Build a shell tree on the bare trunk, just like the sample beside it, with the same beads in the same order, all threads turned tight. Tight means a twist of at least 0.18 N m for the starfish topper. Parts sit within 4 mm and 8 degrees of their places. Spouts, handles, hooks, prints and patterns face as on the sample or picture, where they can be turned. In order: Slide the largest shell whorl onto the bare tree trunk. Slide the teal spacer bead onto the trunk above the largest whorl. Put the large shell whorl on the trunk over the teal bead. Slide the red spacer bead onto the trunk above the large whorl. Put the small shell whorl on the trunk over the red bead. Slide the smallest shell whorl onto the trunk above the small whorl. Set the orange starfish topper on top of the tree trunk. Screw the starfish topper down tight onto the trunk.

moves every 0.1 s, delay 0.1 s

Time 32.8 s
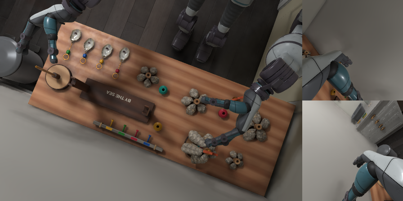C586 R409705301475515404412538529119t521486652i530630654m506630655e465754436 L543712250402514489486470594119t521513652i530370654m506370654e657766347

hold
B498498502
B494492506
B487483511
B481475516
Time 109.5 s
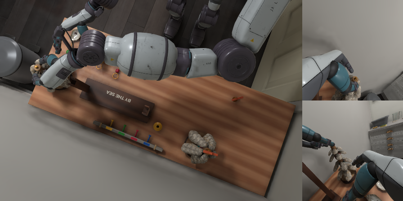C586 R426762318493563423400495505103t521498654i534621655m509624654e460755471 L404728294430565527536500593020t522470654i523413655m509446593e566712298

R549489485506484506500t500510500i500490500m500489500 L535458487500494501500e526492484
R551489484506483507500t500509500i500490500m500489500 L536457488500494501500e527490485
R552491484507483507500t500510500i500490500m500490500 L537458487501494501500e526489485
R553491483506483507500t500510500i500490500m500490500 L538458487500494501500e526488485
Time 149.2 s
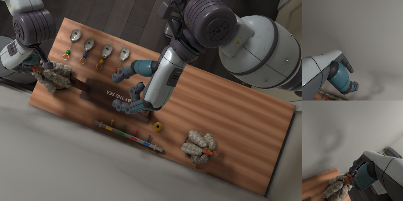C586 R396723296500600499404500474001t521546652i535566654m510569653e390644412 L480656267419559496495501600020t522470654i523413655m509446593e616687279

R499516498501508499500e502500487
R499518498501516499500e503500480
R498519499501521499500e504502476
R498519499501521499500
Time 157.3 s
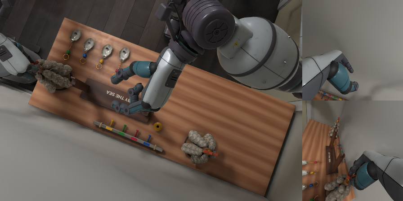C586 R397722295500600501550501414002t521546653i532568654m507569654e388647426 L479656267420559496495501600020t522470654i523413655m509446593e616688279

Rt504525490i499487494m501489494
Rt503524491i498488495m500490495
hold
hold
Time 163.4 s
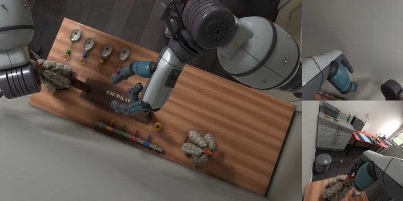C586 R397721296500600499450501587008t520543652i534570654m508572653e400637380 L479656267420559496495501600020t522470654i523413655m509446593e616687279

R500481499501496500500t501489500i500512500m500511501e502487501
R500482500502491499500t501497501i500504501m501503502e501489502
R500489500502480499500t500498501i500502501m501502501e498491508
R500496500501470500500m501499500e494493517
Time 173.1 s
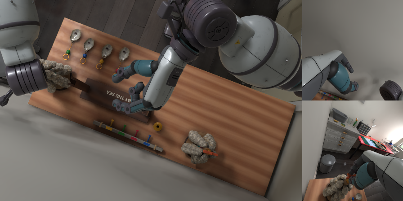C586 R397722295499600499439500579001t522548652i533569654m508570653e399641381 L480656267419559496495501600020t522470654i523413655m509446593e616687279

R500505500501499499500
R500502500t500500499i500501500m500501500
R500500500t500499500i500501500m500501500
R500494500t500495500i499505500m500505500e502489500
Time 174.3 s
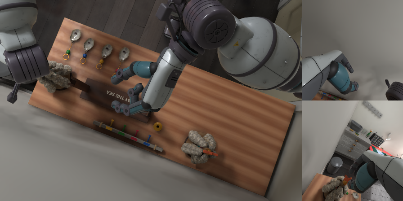C586 R397714295501600502410500544023t521536653i533580655m509580654e396632392 L479656267419559496496501600020t522470654i523413655m509446593e616687279

R501502500499463500500e490499535
R500502500499464500500
R500502500500464500500
R499502501500464499500e491506540
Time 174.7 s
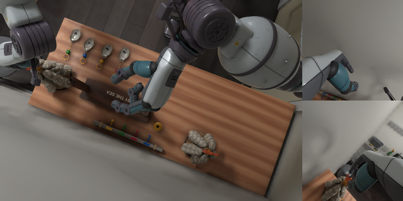C586 R397714295500600502400500494023t521536653i533580655m509580654e392633405 L479656267419559496496501600020t522470654i523413655m509446593e616687279

R499502501499463499500
R500501501499463499500
R500501501499464499500
R500501500499464499500e496510536
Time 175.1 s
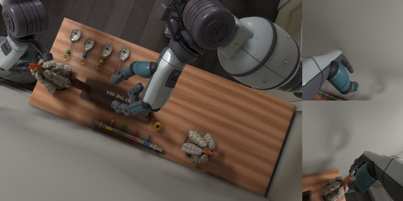C586 R397714296499600503416500446023t521536653i533580655m509580654e390636420 L479656267419559496496501600020t522470654i523413655m509446593e616687279

R499501500499464499500
R499501500499464499500
R499501500499464499500e499507523
R499501500499465499500
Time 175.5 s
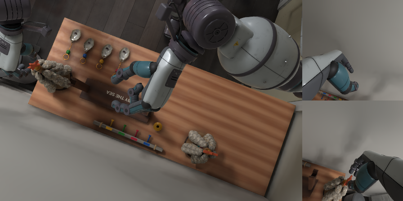C586 R397714296498600502453501412023t521536653i533580655m509580654e389639431 L479656267419559496496501600020t522470654i523413655m509446593e616687279

R499500500499466499500
R499500500499467499500
R499501499500468499500
R499501499500468499500e499510494
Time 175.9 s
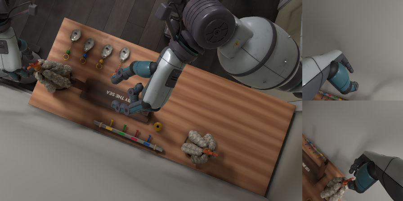C586 R397714296497600500499500400023t521536653i533580655m509580654e388641433 L479656267420559496495501600020t522470654i523413655m509446593e616687279

R499500499500468498500e499514492
R499501500500467498500
R500502500501466499500
R500502500501470499500
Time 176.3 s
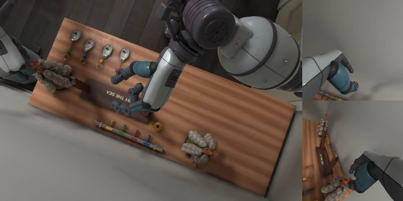C586 R397714295498600499544500410023t521536653i533580655m509580654e388646428 L479656267420559496495501600020t522470654i523413655m509446593e617687279

R501501499500482499500
R500500499
hold
hold
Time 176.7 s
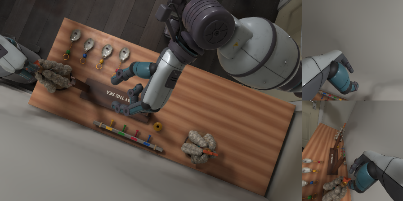C586 R397714295499600498562500422023t521536653i533580655m509580654e388647425 L479656266420559496495500600020t522470654i523413655m509446593e617687279

hold
hold
hold
R500502500501500500500
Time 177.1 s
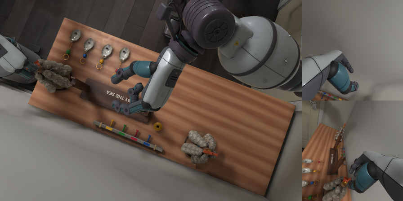C586 R397714295499600499562500422023t521536653i533580655m509580654e388647425 L479656267420559496495501600020t522470654i523413655m509446593e617687279

hold
hold
hold
R499507500500502499500
R499514500500504499500t500502500i500498500m500499500
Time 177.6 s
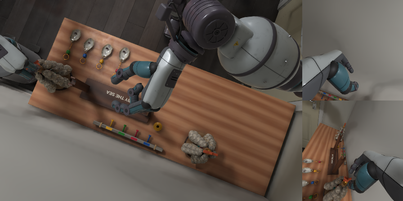C586 R397715295499600499562500422023t521536653i533580655m509580654e388647425 L479656267420559496495501600020t522470654i523413655m509446593e617687279

R499518500500504499500t500505500i500494500m500495500
R500515500
R500510500500501500500t500505500i500494500m500495500
Rt500504500i500494500m500495500
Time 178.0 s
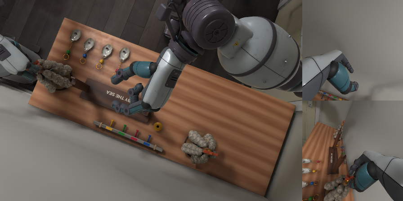C586 R397721295500600500559500419014t521541653i533574655m509576654e388649425 L479656266420559496495501600020t522470654i523413655m509446593e617687279

Rt500504500i500494500m500495500
Rt500504500i500494500m500495500
Rt500502500i500498499m500498500
Rt501513496i499493497m500495497
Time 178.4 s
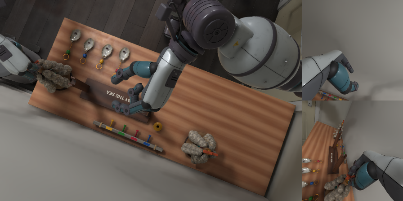C586 R397721295500600500558500419005t521544654i534569656m509571655e388649425 L479656267420559496495501600020t522470654i523413655m509446593e617687279

Rt503526489i497487494m499489493
Rt505535483i496482492m499484491
Ri496482492
Rt505533485i496481492m498484492
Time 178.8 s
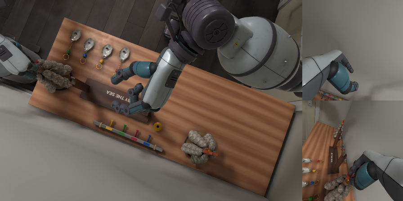C586 R397722295500600500558500419001t521547652i533568655m510570654e388649425 L479656266420559496495500600020t522470654i523413655m509446593e617687279

hold
hold
hold
R500498500
hold
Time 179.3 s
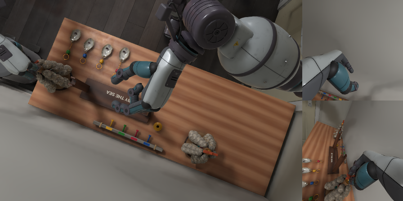C586 R397722295500600500558500419001t521547652i533568655m508569654e388649425 L479656266420559496495500600020t522470654i523413655m509446593e617687279

hold
R500507500500508500500
R500514500500516500500
R500515501500520500500
R499515501500520500500e499498510
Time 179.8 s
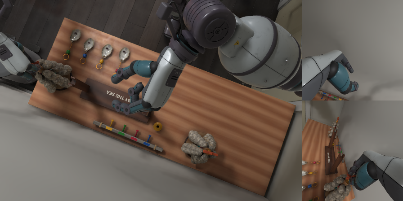C586 R397722295500600499543499410001t521547652i533568655m508569653e388649428 L480656267419559496496501600020t522470654i523413655m509446593e617687279

R499515500501521500500
R499515500501521500500
R499514500501521500500
R499514501500521500500
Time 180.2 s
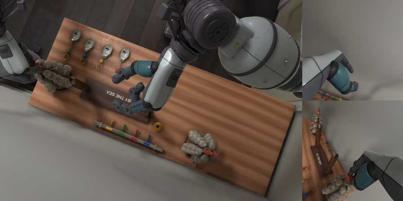C586 R397722295500600499516499401001t520546652i533567654m508568653e388647432 L480656267419559496496501600020t522470654i523413655m509446593e616688279

R499514501501522500500
R500514501501524500500
R500514501501526500500e500499500
R500514501501527500500e500499497
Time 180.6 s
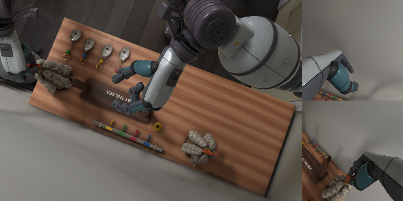C586 R397722295500600499483499401001t520546652i533567654m508569653e388646433 L479656267419559496495500600020t522470654i523413655m509446593e616688279

R500514501501527500500e500498492
R500514500501527500500
R500514501501526500500
R500514501501526500500
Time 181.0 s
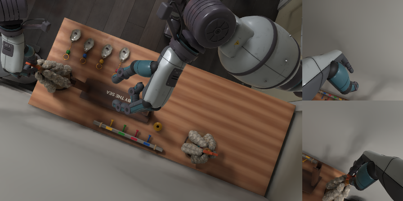C586 R397722295500600499449499414001t519546652i533567654m508569653e388645430 L479656267419559496495501600020t522470654i523413655m509446593e616688279

R500514501501527500500
R500514500501527500500e501497476
R500514500502526500500
R500514500502526500500
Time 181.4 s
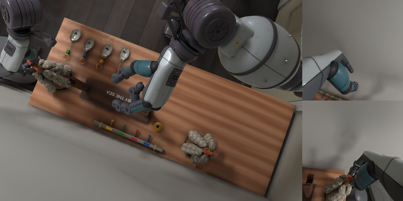C586 R397722295500600499421499438001t519546652i533567654m508569653e389644422 L479656267419559496495501600020t522470654i523413655m509446593e616687279

R500514500502527500500
R500514501502525500500
R500513500502516500500
R500513500501507500500
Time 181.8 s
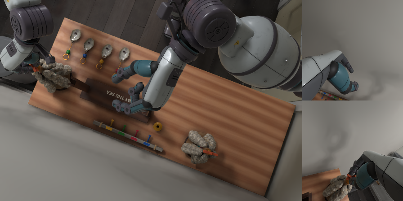C586 R397722295500600499406500466001t519546652i533567654m508569653e389643414 L479656267419559496495501600020t522470654i523413655m509446593e616687279

hold
hold
R500513500502500500500
Re501499495
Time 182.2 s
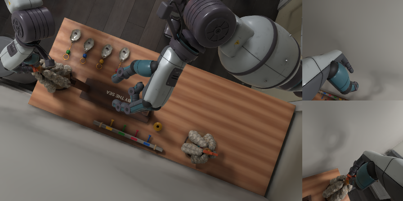C586 R397722295499600499406499467001t519546652i533567654m508569653e390643413 L479656267419559496495501600020t522470654i523413655m509446593e616687279

hold
hold
hold
R500516500501508499500
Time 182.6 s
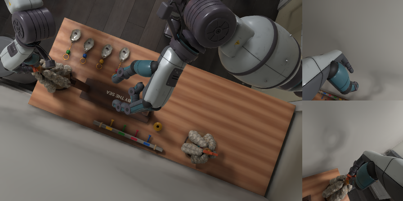C586 R397722295499600499406499467001t519546652i533567654m508569653e390642413 L479656267419559496495501600020t522470654i523413655m509446593e616687279

R500519500501515499500
R500519500501520500500
R500519500502521500500e504502476
R500519500502521499500e505502474
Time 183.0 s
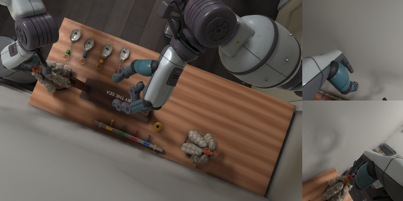C586 R397723296499600499400499491001t519546652i533567654m508569653e391642406 L480656267419559496495501600020t522470654i523413655m509446593e616687279

R500519500502521499500e505503476
R500519500502521499500e505505477
R500519500502521499500e506506476
R500519500502523499500e506508476
